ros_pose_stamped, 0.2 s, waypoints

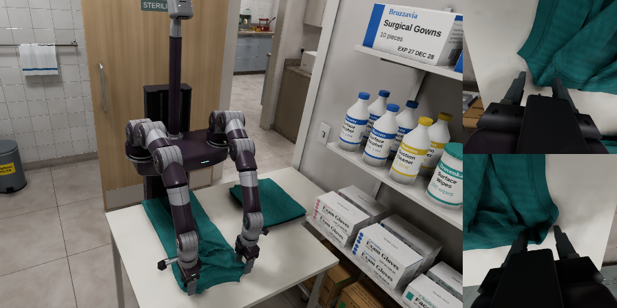R 546 -167 827, -1 5 -100, 100 0 -1, 56. L 551 66 829, -1 -5 -100, -100 0 1, 56. Base. Camera 1250 -502 1815, -74 47 -48, 49 87 10
right_pose: {position: {x: 0.5459, y: -0.1671, z: 0.8274}, orientation: {x: -0.707, y: -0.706, z: -0.015, w: 0.020}}
right_gripper: {position: 0.0560}
left_pose: {position: {x: 0.5510, y: 0.0658, z: 0.8289}, orientation: {x: 0.705, y: -0.708, z: 0.016, w: 0.021}}
left_gripper: {position: 0.0562}
base: {forward: 0.0000, left: 0.0000, turn_left: 0.000}

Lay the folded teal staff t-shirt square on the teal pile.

right_pose: {position: {x: 0.5451, y: -0.1667, z: 0.8223}, orientation: {x: -0.707, y: -0.706, z: -0.016, w: 0.020}}
left_pose: {position: {x: 0.5502, y: 0.0662, z: 0.8228}, orientation: {x: 0.705, y: -0.708, z: 0.016, w: 0.021}}
base: {forward: -0.0002, left: 0.0000, turn_left: 0.000}
